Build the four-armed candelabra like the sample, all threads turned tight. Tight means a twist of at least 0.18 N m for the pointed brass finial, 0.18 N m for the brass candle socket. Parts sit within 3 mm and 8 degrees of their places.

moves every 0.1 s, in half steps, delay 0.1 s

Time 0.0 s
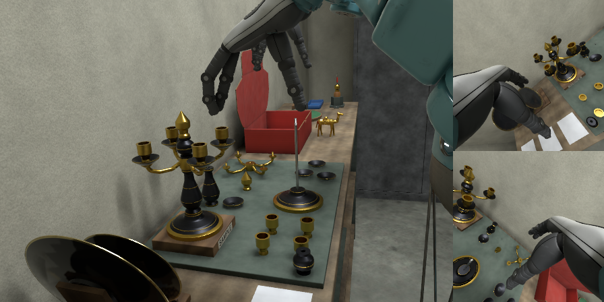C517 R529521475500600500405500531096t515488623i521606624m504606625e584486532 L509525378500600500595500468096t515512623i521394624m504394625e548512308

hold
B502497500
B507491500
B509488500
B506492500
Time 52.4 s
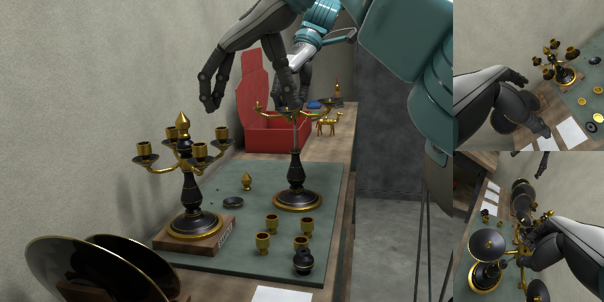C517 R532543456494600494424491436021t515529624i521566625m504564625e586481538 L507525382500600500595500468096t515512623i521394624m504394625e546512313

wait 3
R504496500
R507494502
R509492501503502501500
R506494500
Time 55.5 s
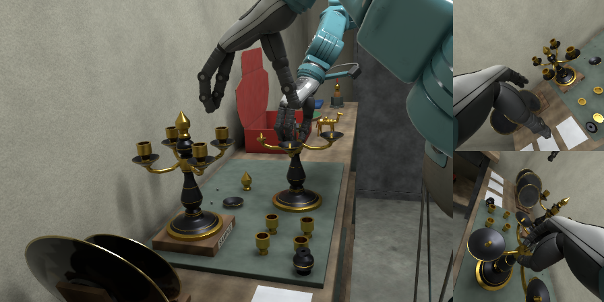C517 R533561456493600494423491437021t515529624i521566625m504564625e583494538 L507525382500600500595500468096t515512623i521394624m504394625e546512313

Rt501523492i499484494m500491496 L505522502500504500500t500499500i500501500m500502500
R500500500t500510497i500493498m500496498 L513546506500510500500t500493501i500507501m500507500
R500500500500498500500t500499500i500501500m500501500 L519568510500516500500t500488501i500512501m500512500
Rt500499500 L522584513500520500500t500485501i500514501m500512500
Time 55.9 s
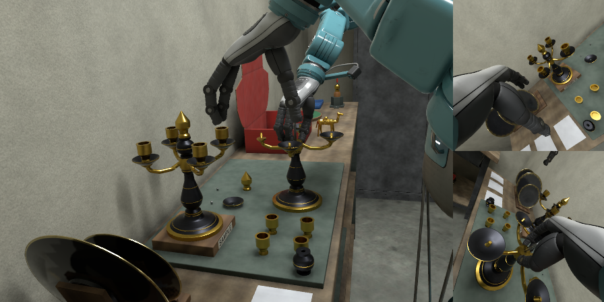C517 R533561456493600494423491437023t515528624i521567625m504565625e583494538 L509533384500600500593500462088t515505624i521402625m504401625e550514309

Rt500499500i500502500m500502500 L525596514500522500500t500487500i500512500m500512500
R501496502t500499500i500502500m500502500 L527600513500522500500t500488500i500511500m500512500
R497482508t500496500i500504500m500505500 L527594513502520499500t500489500i500511500m500512500
R491464516500502500500t500490500i500509500m500510500 L524586512502520499500t500494500i500504500m500505500
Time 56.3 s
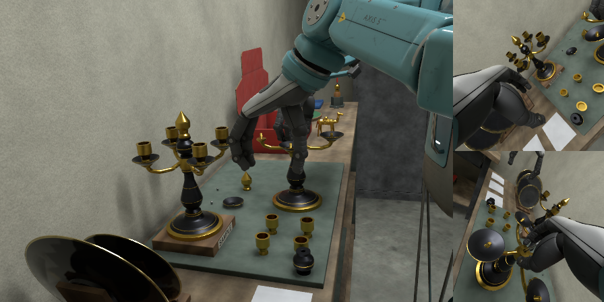C517 R533560457493600494423491436029t515526624i521570625m504568625e584492539 L515554386500600500586500448057t515489624i521418626m504417625e558515304

R493450533t500492500i500507500 L520576512501518502500t500496500i500504500m500505500
R501446553i500503500 L516566509501514502500t500499500m500501500
R515464573501500497500 L514554509500512500500t500491499i500507499m500504499
R529488587503498497500e576482546 L514546508500510500500t500499500i500501500m500501500
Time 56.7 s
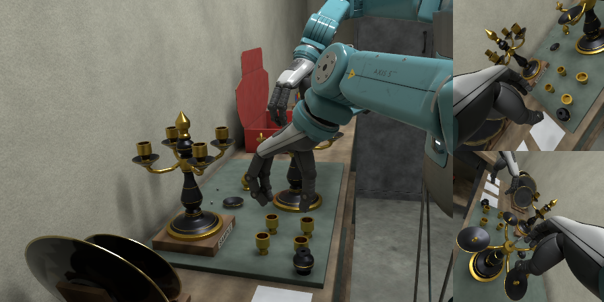C517 R533550467493600495423491437044t515518624i521576625m504576625e593485545 L518569388500600500579500439047t515484624i521423625m504421625e561518304

R540506594505498496500e586492544 L508536505m500501500
R542512593 L508526503
R542514593502498495500 L505514502
R540514594504498494500
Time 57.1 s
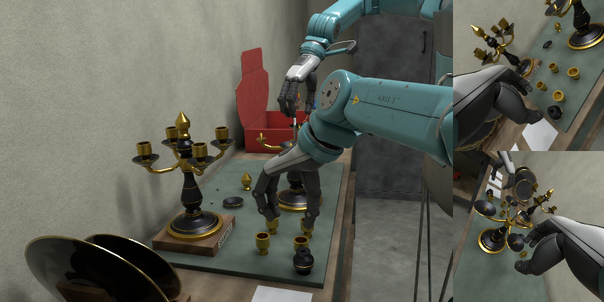C517 R542552487496600496423494436044t515518624i521576625m504577625e612486554 L520574389500600500578501437048t515484624i521422626m504421625e562521304

R540512592505498496500
R536510589505498496500
R532506582
R529506575503498497500
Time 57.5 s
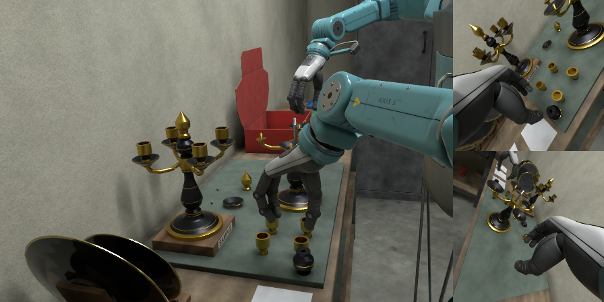C517 R549554504498600499424498435044t515518624i521576625m504577625e626491557 L520574389500600500578501437048t515485624i521422626m504421625e562521304

R524504568
R520502559503500497500
R517500549
R514502542
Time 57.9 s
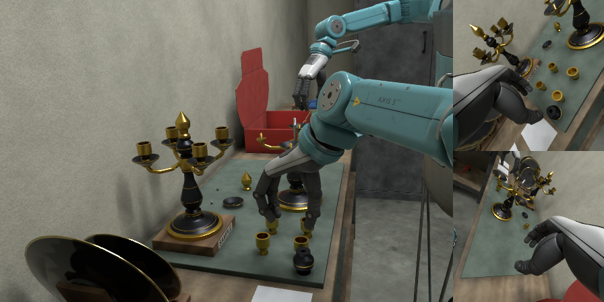C517 R555554519500600500424500435044t515518624i521576625m504577625e639495557 L520574389500600500578501437048t515485624i521422626m504421625e562521304

R510502532
R507500523
R502500512
R501500504
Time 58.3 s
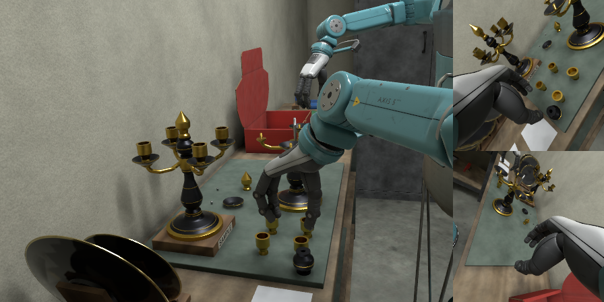C517 R557555524500600500424500435044t515518624i521576625m504577625e642496557 L520574389500600500578501437048t515485624i521422626m504421625e562521304

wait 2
R498500501
R494500502 B498500500
R487500505 B494500500
R483498506 B491500500
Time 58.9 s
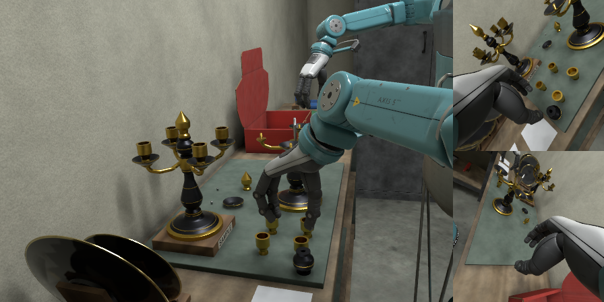C517 R556555525500600500424500435044t515518624i521576625m504577625e642496557 L521575389500600500578500437048t515485624i521422626m504421625e563521304

R484498504 B490500500
R484500504e484492502 B491500500
R487502505e485490501 B493500500
R493500503
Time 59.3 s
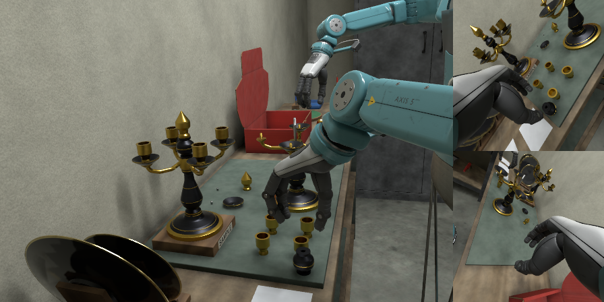C517 R557554524500600500424500435044t515518624i521576625m504577625e642494556 L525574388500600500578501437048t515485624i521422626m504421625e567521303

hold
hold
hold
hold
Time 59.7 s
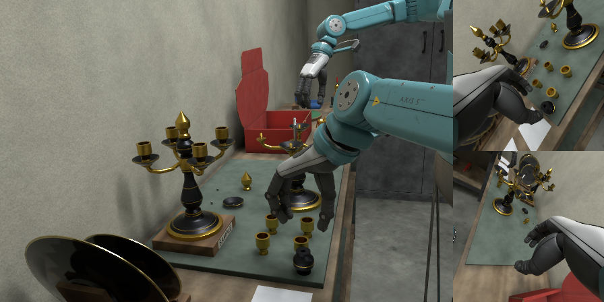C517 R557555524500600500424500435044t515518624i521576625m504577625e642494556 L525574388500600500578500437048t515485624i521422626m504421625e567521303

L500514500
L498528501
L498534501
L500530500
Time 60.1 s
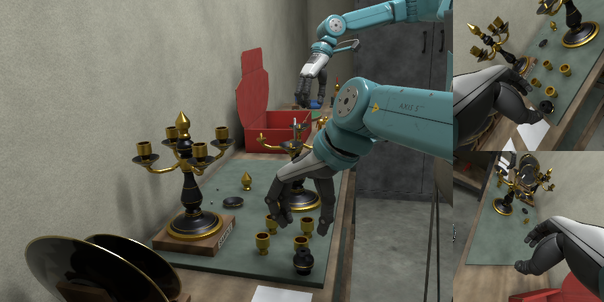C517 R557554524500600500424500435044t515518624i521576625m504577625e642494556 L525577388500600500578501437048t515485624i521422626m504421625e567522303

L500524500
L501520502
L500512500499500498500
hold
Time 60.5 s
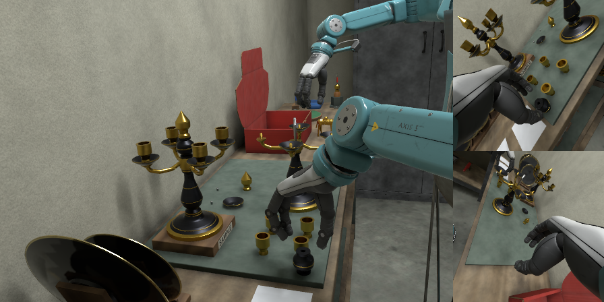C517 R557554524500600500424500435044t515518624i521576625m504577625e642494556 L525583388500600500578500437048t515485624i521422626m504421625e568526304

hold
hold
L500516500
L500534500
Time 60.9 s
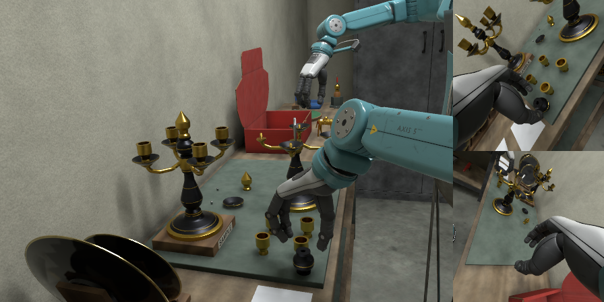C517 R557554524500600500424500435044t515518624i521576625m504577625e642494556 L525584388500600500578500437048t515485624i521422626m504421625e568526304

L498540501
L500536500
L500528500
L500520500
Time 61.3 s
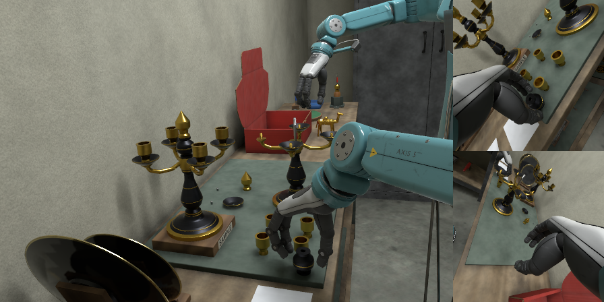C517 R557554524500600500424500435044t515518624i521576625m504577625e642494556 L525592388500600500578500437048t515485624i521422626m504421625e569530305

L500512500
hold
L500500500
hold
Lt500497500i500503500m500503500
Lt500495500i500506500m500505500
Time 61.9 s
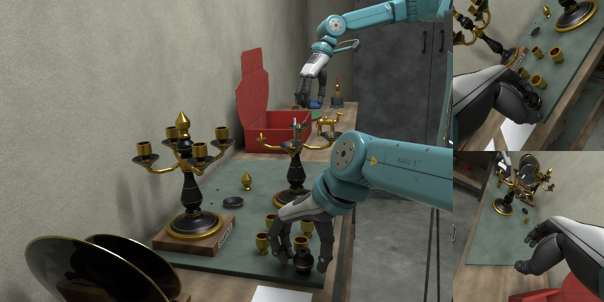C517 R557554524500600500424500435044t515518624i521576625m504577625e642494556 L525593388500600500578500437047t515484624i521423626m504422625e569531305

hold
Lt500496500i500506500m500505500
Lt500496500i500506500m500505500
Lt500496500i500506500m500505500
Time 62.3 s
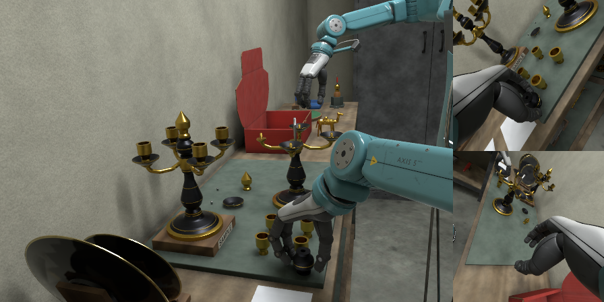C517 R557554524500600500424500435044t515518624i521576625m504577625e642494556 L525593388500600500578500437034t515479624i521430626m504429625e569531305

Lt500496500i500501500m500505500
Lt500496500m500505500
Lt500501500m500505500
Lt500499500i500502500m499500500
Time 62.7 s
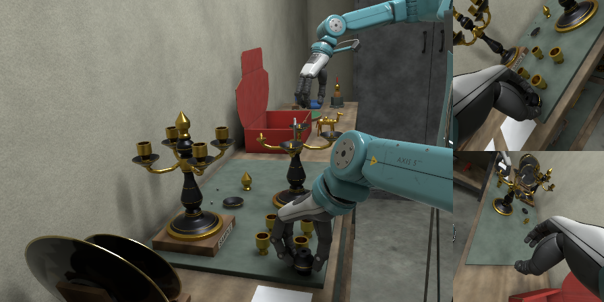C517 R557554524500600500424500435044t515518624i521576625m504577625e642494556 L525593388500600500578500437029t515477625i521431626m504434625e569531305

Lt500491498i500507498m500501499
Lt501483496i500511497m500503498
Lt501485496
L500498500
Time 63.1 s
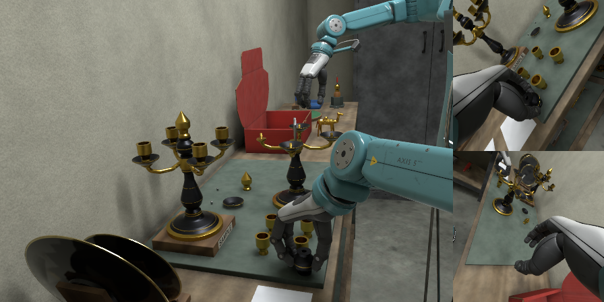C517 R557554524500600500424500435044t515518624i521576625m504577625e642494556 L525594388500600500578500437026t515474624i522433625m504435625e569531305

L500494500
L500476500
L501456502t502487497
L501434508500502500500
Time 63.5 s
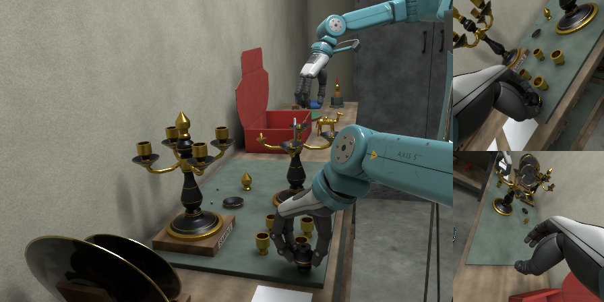C517 R557554524500600500424500435044t515518624i521576625m504577625e642494556 L525590388500600500578500437026t515474624i522433625m504435624e569530305

L501416519t502486497i499510497m500503499
L503408535500504500500t502484496i499512497m500504499
L507410551500506500500t502482495i499513496
L509420567500508500500t502481495i499514496m501505499
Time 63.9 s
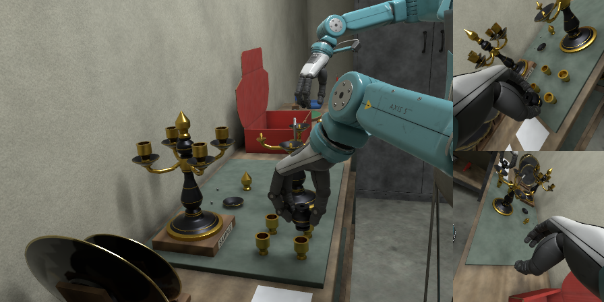C517 R557554524500600500424500435044t515518624i521576625m504577625e642494556 L525570395500600500576500435025t515474624i522433625m504435625e562528308

L509432580500508500500
L511440590500506500500
L510444593500506500500
L510446593500506500500
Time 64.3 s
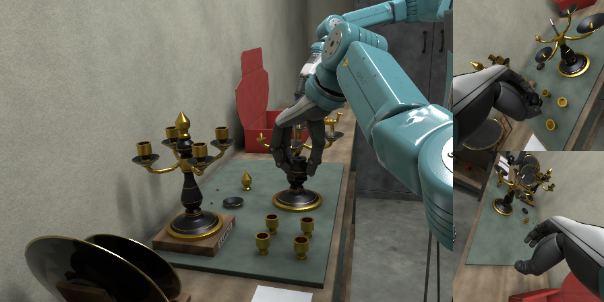C517 R557554524500600500424500435044t515518624i521576625m504577625e642494556 L527558411500600500573500431025t515474624i522433625m504435625e552536323

L510448593500506500500
L511450594500506500500
L512452592500506500500e456478609
L511456584500506500500e462466592
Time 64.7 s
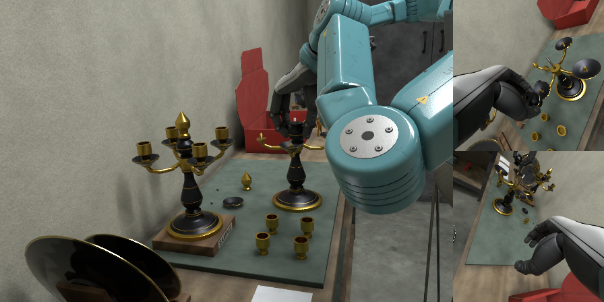C517 R557554524500600500424500435044t515518624i521576625m504577625e642494556 L530546433500600500569500428025t515474624i522433625m504435625e536536354

L510462576503506501500e469454574
L509468567503506501500e477460562
L506470560t503481495m500505498e486468559
L507474551500504500500e488466547
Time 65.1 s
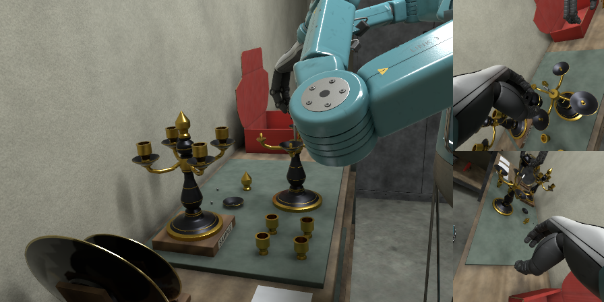C517 R557555524500600500424500435044t515518624i521576625m504577625e642494556 L532540446500600500566500425025t515474624i522433625m504435625e532529366

L506478543e487462533
L504484533e492472524
L502488523e497486520
L501492513
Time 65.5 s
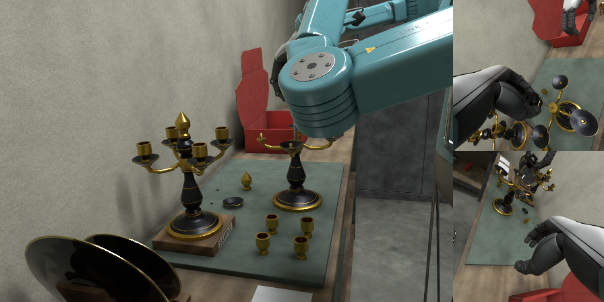C517 R557554524500600500424500435044t515518624i521576625m504577625e642494556 L533535455500600500565500424025t516474624i522433625m504435625e529522375

hold
hold
hold
L499512498
L497524499
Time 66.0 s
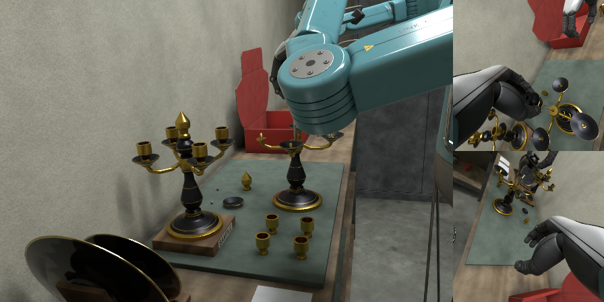C517 R557554524500600500424500435044t515518624i521576625m504577625e642494556 L533535456500600500565500424025t516474624i522433625m504435625e529522376

L497526499
L499522498
L499518498
L500512500
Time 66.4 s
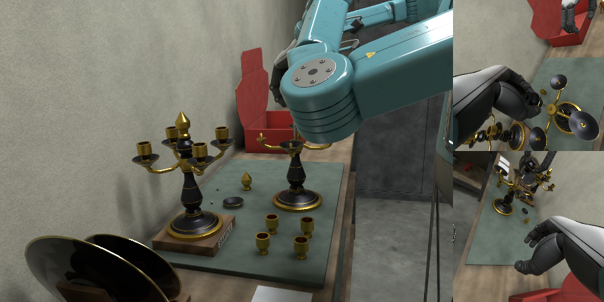C517 R557554524500600500424500435044t515518624i521576625m504577625e642494556 L532541455500600500566500424025t516474624i522433625m504435625e530525374

L500506500
L500502500
hold
hold
L500500500
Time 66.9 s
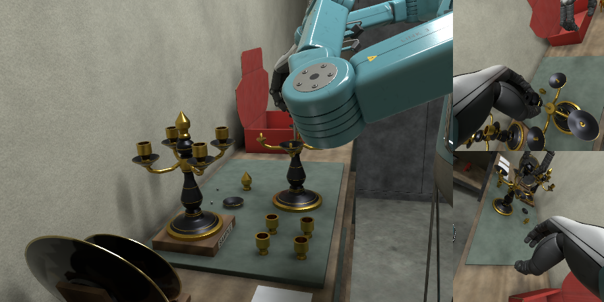C517 R557554524500600500424500435044t515518624i521576625m504577625e642494556 L532542456500600500566500424025t516474624i522433625m504435625e531526373

L502502499
hold
L500502500
L498504501
L498504501
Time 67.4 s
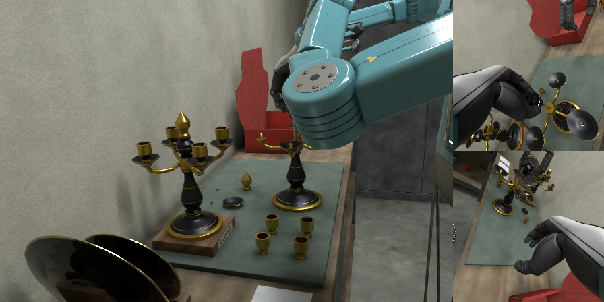C517 R557554524500600500424500435044t515518624i521576625m504577625e642494556 L532542455500600500565500424025t516474624i522433625m504435625e531526373

L500504500
L500506500
L500508500
L500508500
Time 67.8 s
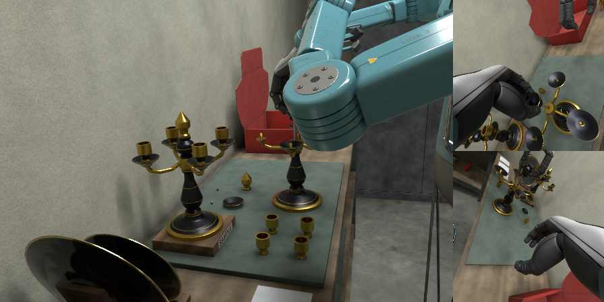C517 R557554524500600500424500435044t515518624i521576625m504577625e642494556 L532544456500600500565500424025t516474624i522433625m504435625e531527373

L500506500
hold
hold
hold
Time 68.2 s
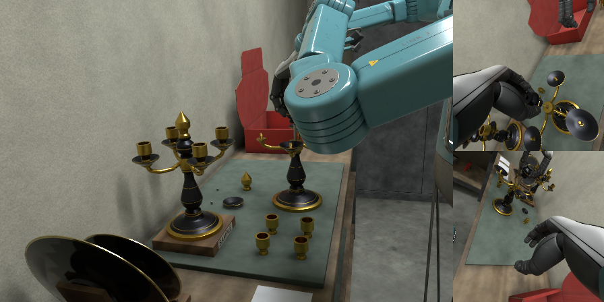C517 R557554524500600500424500435044t515518624i521576625m504577625e642494556 L532545456500600500565500424025t516474624i522433625m504435625e531528373

L500516500
L500532500
L500540500
L500536500
